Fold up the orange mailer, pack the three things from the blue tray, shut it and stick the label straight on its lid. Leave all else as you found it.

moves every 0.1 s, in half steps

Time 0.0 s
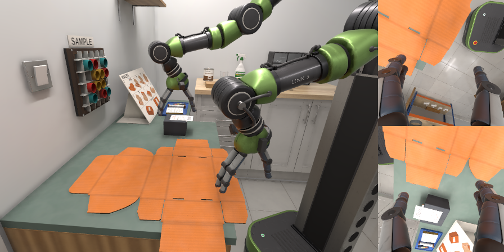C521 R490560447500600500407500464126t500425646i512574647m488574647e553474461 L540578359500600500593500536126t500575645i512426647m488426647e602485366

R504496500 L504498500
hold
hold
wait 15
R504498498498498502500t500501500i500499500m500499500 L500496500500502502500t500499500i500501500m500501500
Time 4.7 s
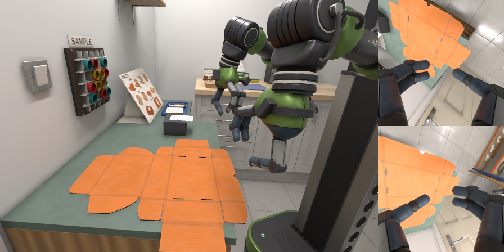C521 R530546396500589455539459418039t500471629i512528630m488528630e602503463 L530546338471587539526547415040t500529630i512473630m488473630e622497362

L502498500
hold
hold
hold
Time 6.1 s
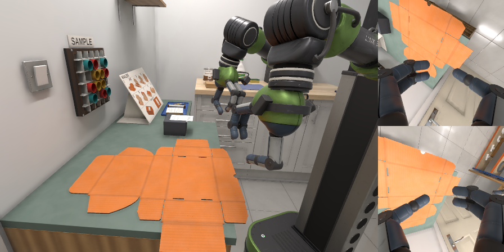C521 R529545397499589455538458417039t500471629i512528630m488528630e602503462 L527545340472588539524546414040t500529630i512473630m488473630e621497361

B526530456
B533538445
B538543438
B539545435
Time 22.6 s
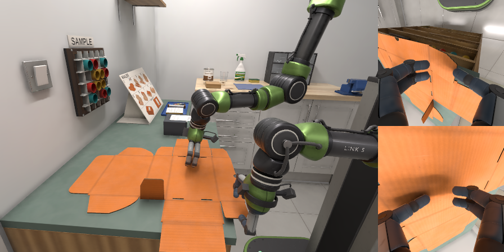C521 R504599405483590460507460408038t500472628i512528630m488528630e595533441 L537595353488586549493549413040t500530630i512472630m488472630e631536338

L497466518
L498464522t500495498
L498466526t500495498
L498468530
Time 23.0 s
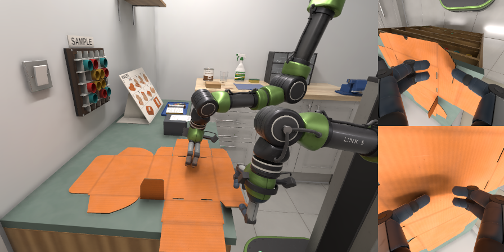C521 R504599405483590460507460408038t500472628i512528630m488528630e595533441 L537589355488586549493549413037t500527629i512472630m488472630e631536338

L498470532
L498474534504502500500t500499500
L499474536512502499500
L499476536520504499500t500501501
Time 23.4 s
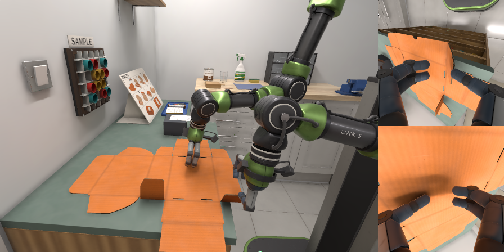C521 R504599405483590460507460409038t500472628i512528630m488528630e595533441 L537584360488585552492551415036t500525628i512472630m488472630e630536337

L501478536530504500500t500502501
L501480536538506499500
L501486538536506499500t500503502
L499492542526504500500t500503502
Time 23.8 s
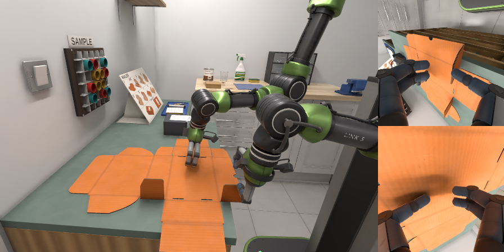C521 R504599405483590460507460409038t500472628i512528630m488528630e595533441 L538581366490574566490566425038t500527629i512472630m488472630e630536338

L500512550502504502500t500503502
L500530560478504506500t500502501
L500542562461506509500t500502500
L500546562453506509500
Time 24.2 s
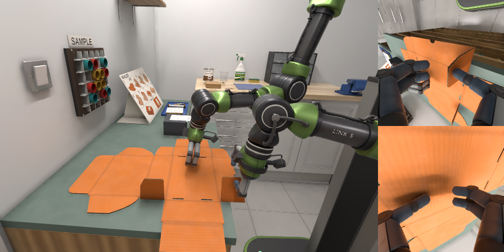C521 R504599405483590460507460409038t500472628i512528630m488528630e595533441 L538585374489581558487557419040t500530630i512472630m488472630e630536336

L500546558453508509500
L502546554453510511500
L503548548459514511500
L503548542467516510500t500499500
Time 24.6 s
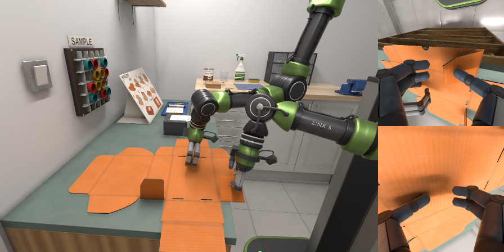C521 R504599405483590460507460409038t500472628i512528630m488528630e595533441 L538593382487592537479534408041t500531630i512472630m488472630e624536335

L502548532476512506500
L500546524486506503500
L499536516492502501500t500499500
L497516510498498500500
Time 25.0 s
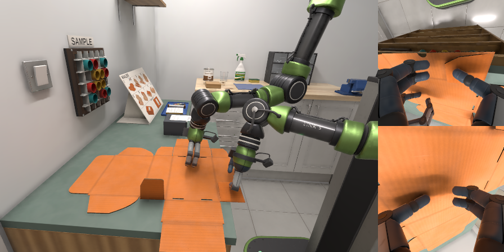C521 R504599405483590460507460409038t500472628i512528630m488528630e595533441 L538598385486595529475525406040t500529628i512472630m488472630e621536337

L493478509510492495500
L486436507521482490500
L474398498529474488500
L463384485531474486500
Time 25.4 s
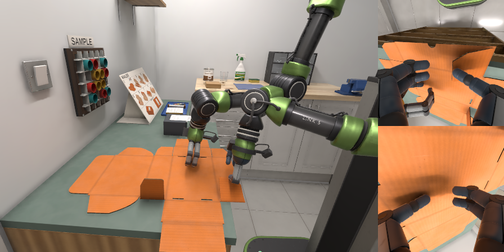C521 R504599405483590460507460409038t500473628i512528630m488528630e595533441 L536588386487592537485535408040t500529630i512472630m488472630e620536337

L445408458527480488500
Rt500479506 L425440433524490492500
L413470412518496497500
L411488400512500499500
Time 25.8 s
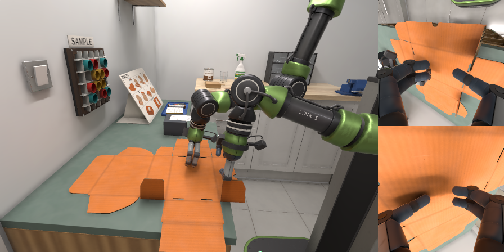C521 R504599405483590460507460409038t500473628i512528630m488528630e595533441 L525578376488587548493548412040t500529630i512472630m488472630e615536340

L420504389508500499500
Rt500478506 L433518380
L445528376
L453532373
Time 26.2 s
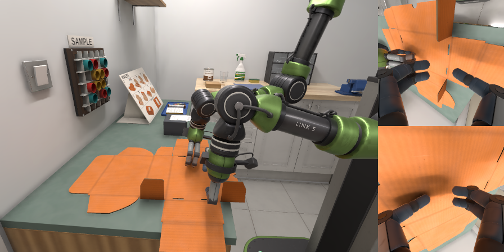C521 R504599405483590460507460409038t500472628i512528630m488528630e595533441 L515581357488585551492551414040t500529630i512472630m488472630e608536339

L457534373
L457536373
L459546381
L464558392
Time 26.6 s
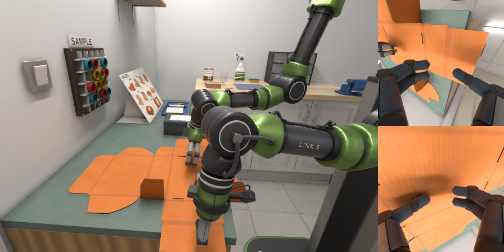C521 R504599405483590460507460409038t500472628i512528630m488528630e595533441 L509586339488585551492551414040t500529630i512472630m488472630e602535337

L475564426
L485560457
L493542484
L498524496
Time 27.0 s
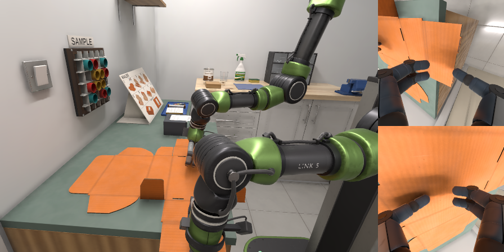C521 R504599405483590460507460408039t500472628i512528630m488528630e595533441 L506595329488585551492550414040t500529630i512472630m488472630e598534334

L498510500
hold
hold
hold
L498518502
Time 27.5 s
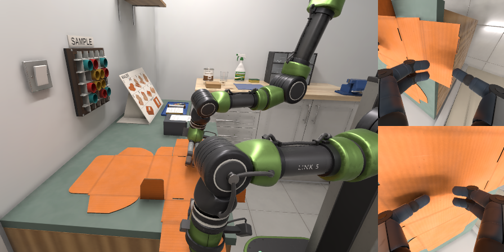C521 R504599405483590460507460408039t500472628i512528630m488528630e595533440 L506596329488586550493550414040t500529630i512472630m488472630e598534334

L498536504
L499546508
L499544514
L500530524
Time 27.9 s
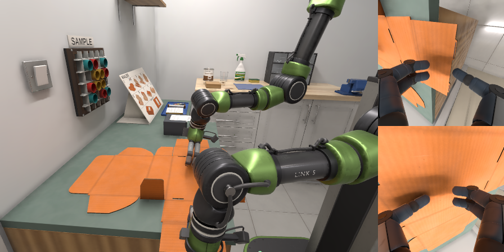C521 R504599405483590460507460408039t500472628i512528630m488528630e595533440 L506603330488586550493550414040t500529630i512472630m488472630e598534334

L500516534
L501498542
L499486546
L499476548
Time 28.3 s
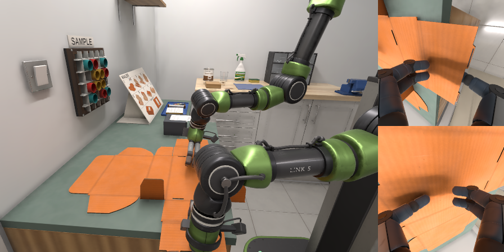C521 R504599405483590460507460408039t500472628i512528630m488528630e595533440 L506603335488586550493550414040t500529630i512472630m488472630e599534336

L498472550
L500476552
L500484554
L499486546t500500499
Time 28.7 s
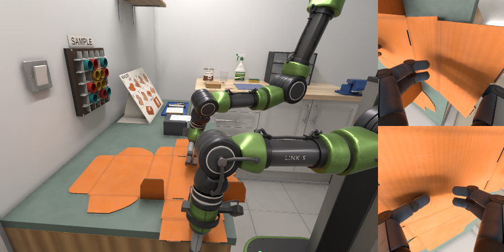C521 R504599405483590460507460408039t500472628i512528630m488528630e595533440 L506599344488586550493549413043t500533630i512472630m488472630e600535337

L499480536
L498472534t500494498
L498458534t500489498
Rt500481506 L499448540t500486497
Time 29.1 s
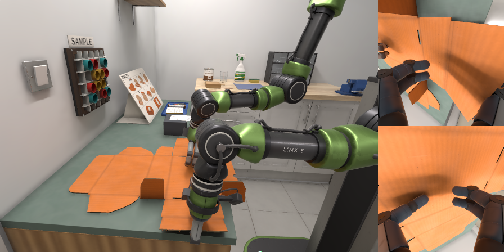C521 R503599405483590460507461408042t500469629i512528630m488528630e595533440 L506594347488586550493549413045t500535630i512472630m488472630e600535338

Rt500482506 L501446540t500488498
Rt500483506 L499446546498500500500t500488497
Rt500483506 L500448550494500498500
Rt500483506 L498450554490498499500t500495499
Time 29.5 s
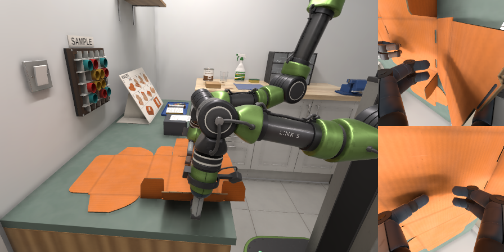C521 R503599406483590460507461408040t500470629i512528630m488528630e594533441 L506585354488587548493548412035t500524628i512472630m488472630e600535339

Rt500484506 L498450556490498501500
L498454560496500500500t500499500
L500456562502502500500t500501500
Rt500484507 L501462564508502499500t500502501
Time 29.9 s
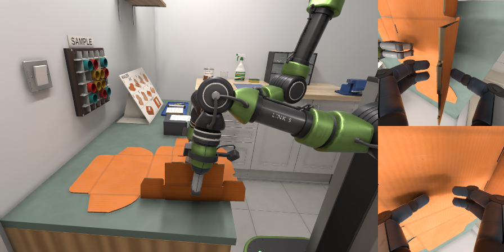C521 R503599406483590460507461408040t500471629i512528630m488528630e594533441 L506578364487588546493545411035t500525628i512472630m488472630e599534341

L501468564510502499500t500502501
L499478564510502499500t500502501
L498480558t500502500
L499466542
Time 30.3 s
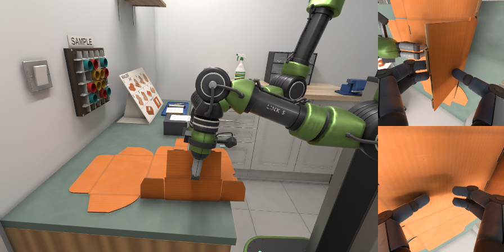C521 R503599406483590460507461408039t500471629i512528630m488528630e595533441 L506574373488586550492549413039t500528630i512472630m488472630e597534343

L500446524t500501500
L501428510
L498422504
L498442502
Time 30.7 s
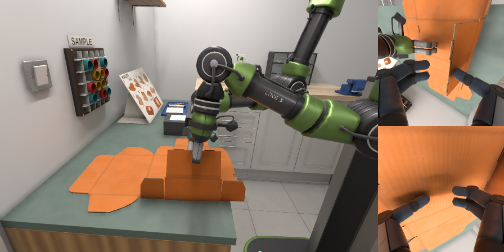C521 R503599406483590460507461408039t500471629i512528630m488528630e595533441 L506563375488586550492550414040t500529630i512472630m488472630e595533344

L498466500
L500488500
hold
hold
hold
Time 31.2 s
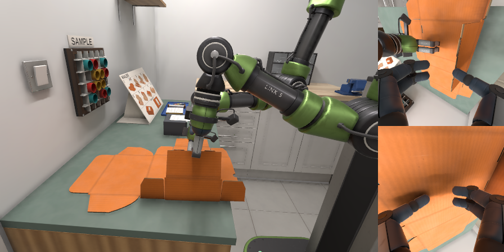C521 R503599406483590460507461408039t500471629i512528630m488528630e595533441 L507560375488586550492550414040t500529630i512472630m488472630e593533344

L498480496
R506518498 L498466498
R511482507 L494468523496498498500
R518446523492498497500 L492486553492498495500
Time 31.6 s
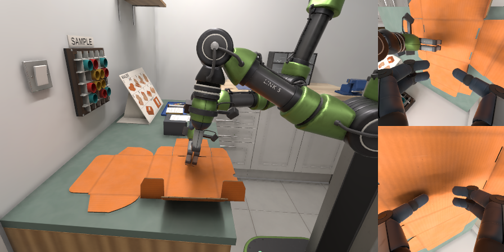C521 R504598406484590460507460409044t500466633i512528630m488528630e595533441 L506556376488586550493549413040t500529630i512472630m488472630e592532345

R540432555490498497500 L491506577487498493500
R564434584486498497500t500495500 L492520585487500493500
R584448604486498497500t500510495 L497536576490500495500
R596462611486498495500t500514494 L498550562492500497500
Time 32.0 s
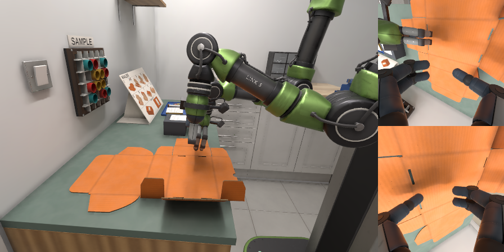C521 R513588419486587453507454411049t500462633i512528630m488528630e605535446 L504560389492589544495544410040t500529630i512472630m488472630e587530350

R600478611t500512495 L501570540
R602496609494498496500 L499586520
R600518601 L500604506
R591536590 L500616502
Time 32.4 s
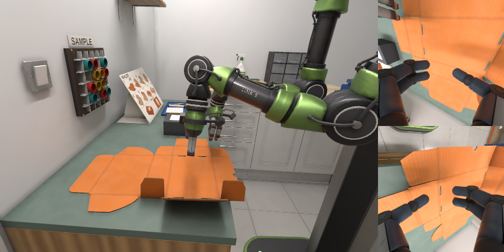C521 R528588436488586450507450414040t500470629i512528630m488528630e621536449 L504574392492590542496542409040t500529630i512472630m488472630e587530352

R567548563 L502624500
R541550537 L504624500
R519538515 L504610498
R506522506 L504592498
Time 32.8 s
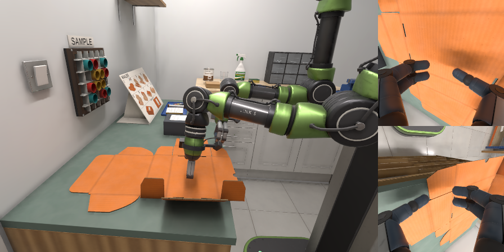C521 R535595442488586450507450414040t500470629i512528630m488528630e628536448 L504591393493590542495542409040t500529630i512472630m488472630e588531351

L502568498500498500500
L502552498
L502538500
L504530500
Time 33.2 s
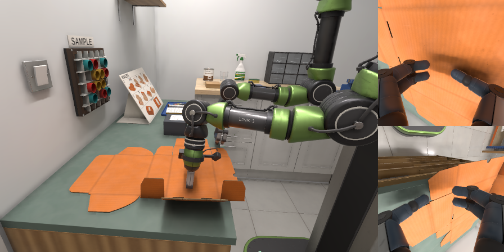C521 R535596443488586450507450413040t500470629i512528630m488528630e629536448 L503600392492590542496542409036t500525627i512472630m488472630e587530351

Lt500504502
Lt500506504
Lt500508506
R500500500 Lt500510507
Lt500512508
